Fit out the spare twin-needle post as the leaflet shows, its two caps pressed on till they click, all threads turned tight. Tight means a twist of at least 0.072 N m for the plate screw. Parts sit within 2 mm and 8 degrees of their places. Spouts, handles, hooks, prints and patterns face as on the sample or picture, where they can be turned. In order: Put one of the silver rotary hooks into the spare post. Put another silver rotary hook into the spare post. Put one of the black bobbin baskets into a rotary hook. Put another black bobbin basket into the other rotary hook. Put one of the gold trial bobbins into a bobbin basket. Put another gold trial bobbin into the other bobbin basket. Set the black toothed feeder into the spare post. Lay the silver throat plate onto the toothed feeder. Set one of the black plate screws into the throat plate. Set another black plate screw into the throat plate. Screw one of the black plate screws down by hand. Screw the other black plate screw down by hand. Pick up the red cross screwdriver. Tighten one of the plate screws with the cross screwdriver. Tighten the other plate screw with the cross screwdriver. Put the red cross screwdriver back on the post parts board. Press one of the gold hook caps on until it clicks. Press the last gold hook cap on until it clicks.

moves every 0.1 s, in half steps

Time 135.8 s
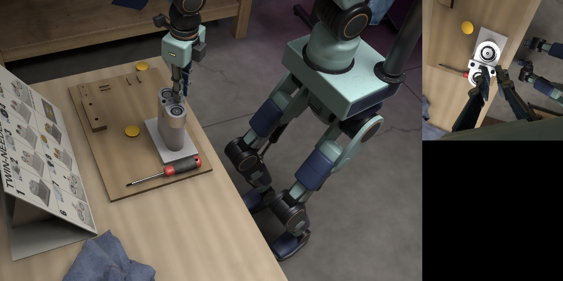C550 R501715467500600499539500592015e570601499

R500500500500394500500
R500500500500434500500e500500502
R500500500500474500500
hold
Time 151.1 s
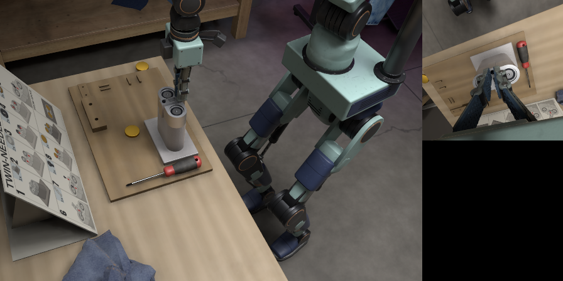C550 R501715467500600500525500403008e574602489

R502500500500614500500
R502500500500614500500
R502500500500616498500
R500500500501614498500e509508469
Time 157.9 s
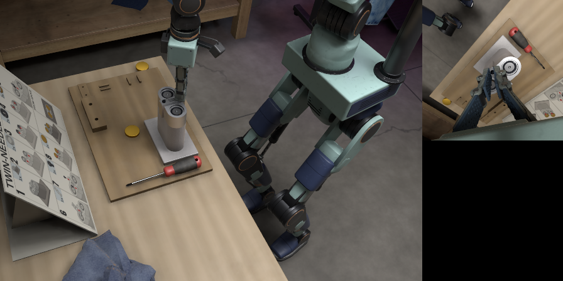C550 R501715467500600500478500402008e576603487

R500500500501616498500
R500500500501616498500
R500502500500616500500
R500500500500616500500e513510468
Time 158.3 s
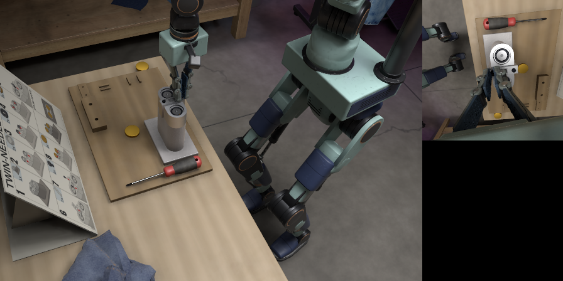C550 R501715467500600499412500453008e577604482

R500500500502616500500
R500500500502616500500
R500500500502608500500
R500502500500568500500
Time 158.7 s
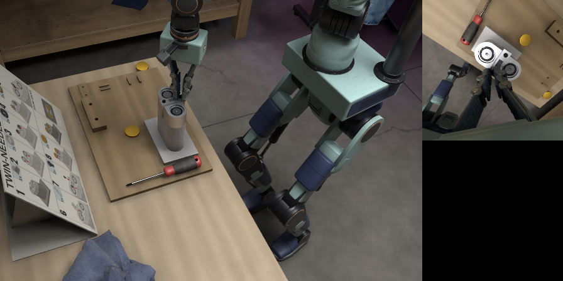C550 R501715467500600500403500526009e580607475

hold
hold
hold
R500500500500500500507
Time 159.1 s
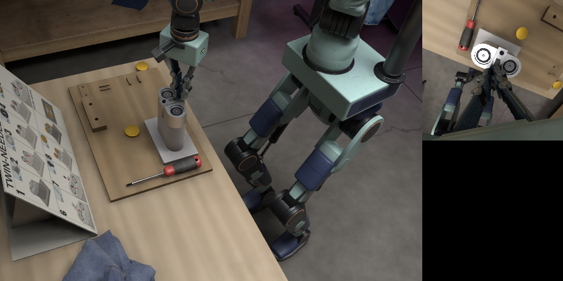C550 R501715467500600499411500545008e580607474

hold
hold
hold
hold
hold
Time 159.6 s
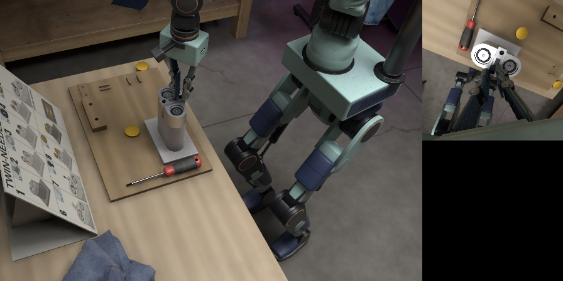C550 R501715467500600499411500545015e580607474

R501484496502494500500
R503470489502482501527
R513470468501456506500
R520482448504430507500
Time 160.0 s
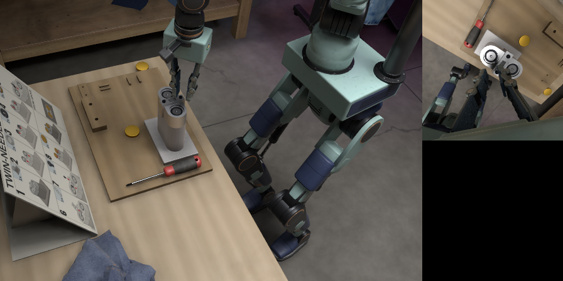C550 R503710462497600500403497523029e583605476

R522498437506416509500
R522514439508410508500
R522524445508410508500
R519530450510412506500
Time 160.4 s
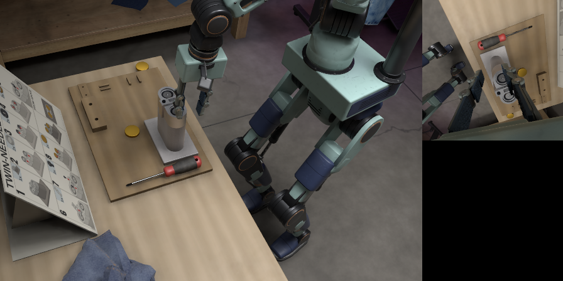C550 R507712451491600503407492465042e587603478

R516536457512410505500
R513542462514410507500
R513546468516412506500
R510552473516412506500
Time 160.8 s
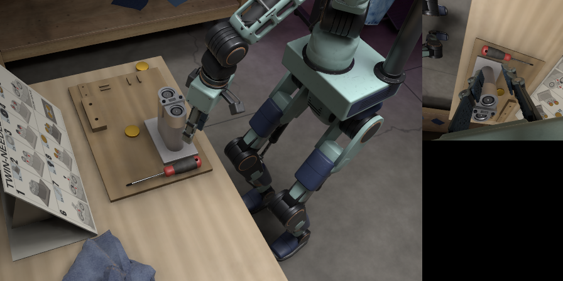C550 R510721442484598505449496414042e586605475

R505558478517412504500
R505562486519412504500
R502564493521416503500
R500562500519424504500
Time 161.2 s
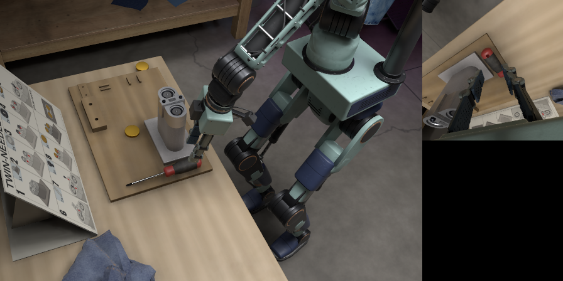C550 R511736439476597507519512403042e583609470

R499554504515442503500
R497540505511462502500
R499522504504482501500
hold
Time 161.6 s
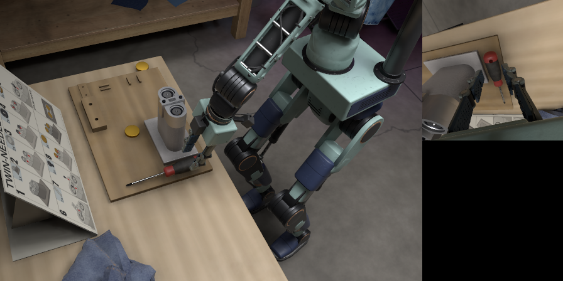C550 R511744440473596508542519411042e580612467

R500498500500500500500
hold
hold
R496514499
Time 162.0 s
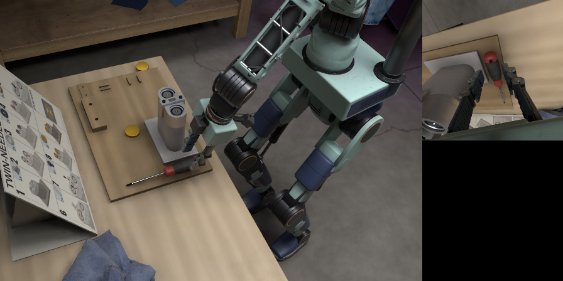C550 R511743440473596508542519411042e580612467

R491526498
R491530498
R494526501
R497520503
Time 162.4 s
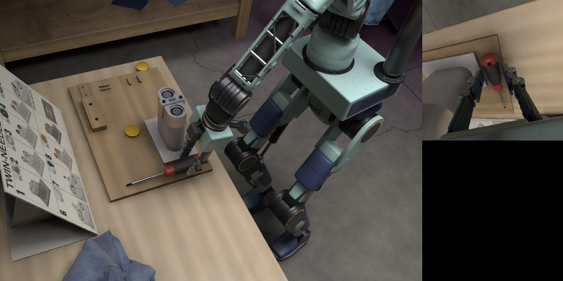C550 R509749439473596508542519411042e577615463

R496512501
R498506500
R498504500
hold
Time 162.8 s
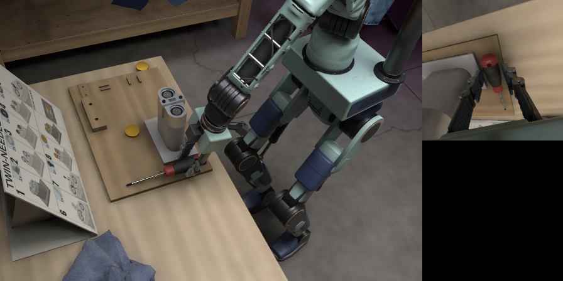C550 R508751440473596508542519411042e576616463

hold
R500500502500500500481
hold
R500500500
hold
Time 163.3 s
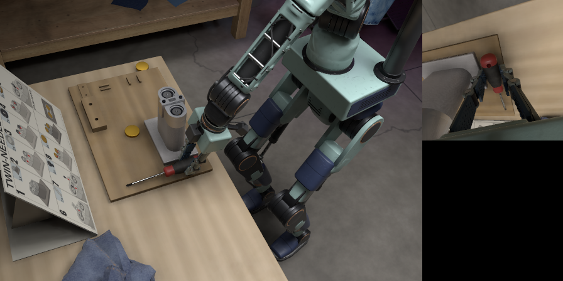C550 R508751440473596508542519411031e576616463

hold
hold
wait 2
R502494500
R502486500
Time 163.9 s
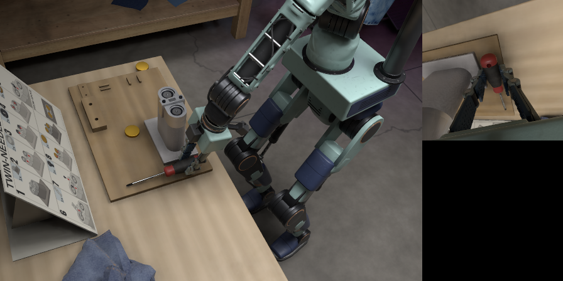C550 R509751440473596508542519411031e576616463

R503472497496504499500
R502456493491510496500
R503432489479520489500
R505410486466528479500
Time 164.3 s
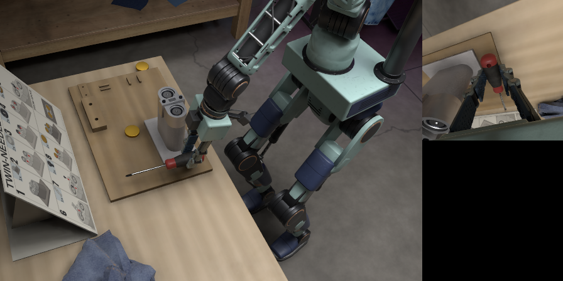C550 R510739438479598499532506406031e577610471

R502400493460536473500
R500402500459538469500
R497406505461538466500e499474570
R495408512462540464500
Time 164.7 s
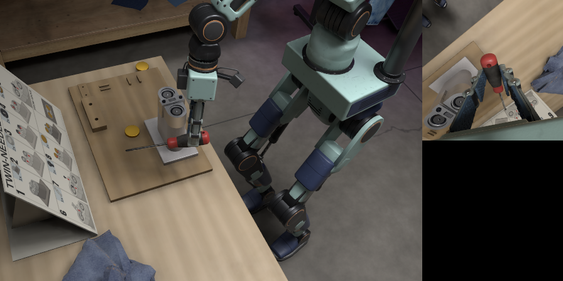C550 R510721438496597477507478403031e575602490

R494414516464538461500
R491416521465538457500
R490420527468536454500
R489422530470534452500
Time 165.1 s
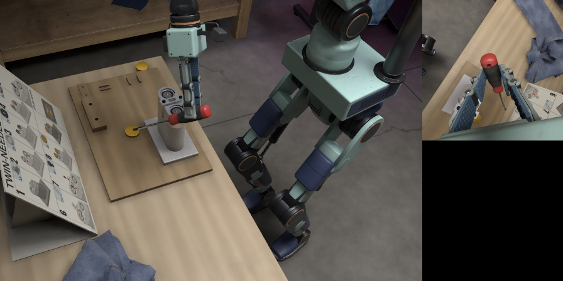C550 R508702443515587452470458414031e572601498

R488426534474532451500
R487428538475530448500
R486428543477528446500
R484430545478526444500
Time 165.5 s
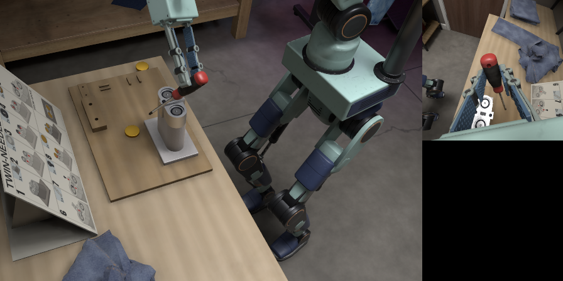C550 R505684452532564430433464435031e564603503

R482432552478522442500
R480434560480520441500
R476446572482516443500
R477466574485512446500e437540556
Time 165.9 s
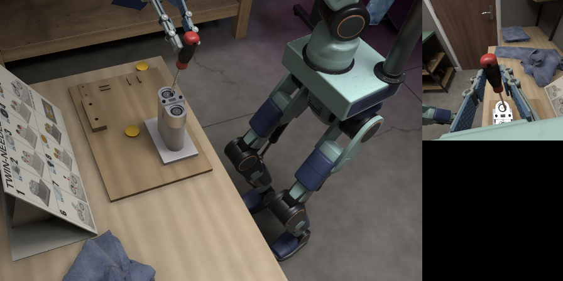C550 R501672466543538418414488450031e552610509

R484498551489508462500e451534559
R492522527492504477500e467526543
R501522504e484514518
R500510500
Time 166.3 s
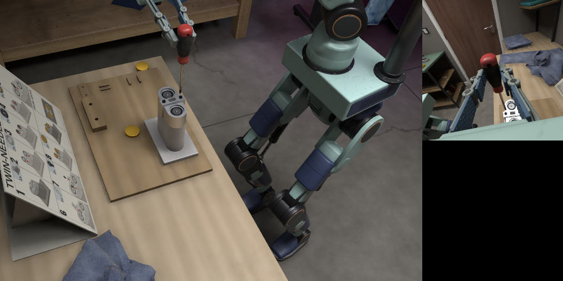C550 R499674471546527415412499452031e544615518

R500500500502500500500
hold
R500500500
hold
R501508504
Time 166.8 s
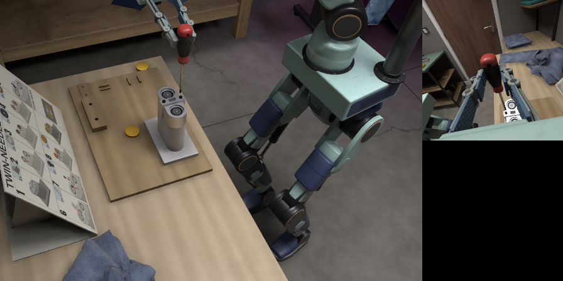C550 R499674471546527416412500452031e544615518

R501516504498500499500e493508512
R499516504e492508516
R499510502e496504515
R500508500e499502513
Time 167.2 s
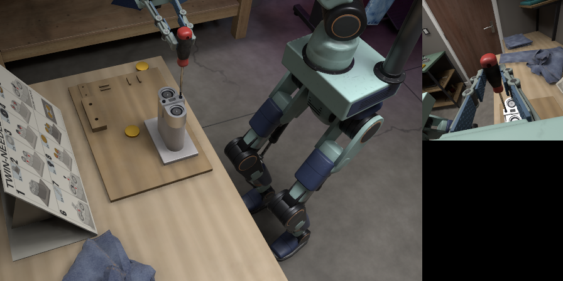C550 R499677472546526415412500452031e543617520

R500508500e499502513
R500506500e498502511
R500506500e498502511
R500508500e498502507
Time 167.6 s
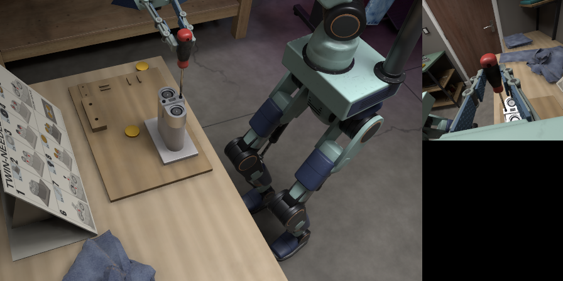C550 R499678472546526415412500452031e543617523

R500508498e499504502
hold
R500508498
hold
hold
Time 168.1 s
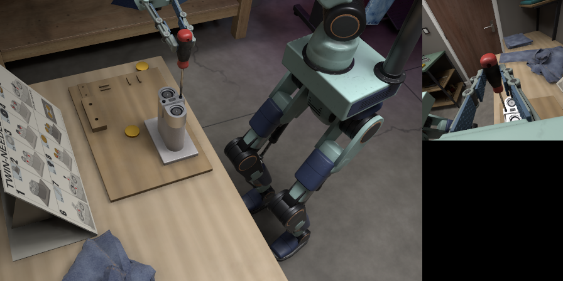C550 R499679472546526415412500452031e543617523

R502508500502516500500
R504510501502532500500
R505510503502538500500
R504510501504538499500
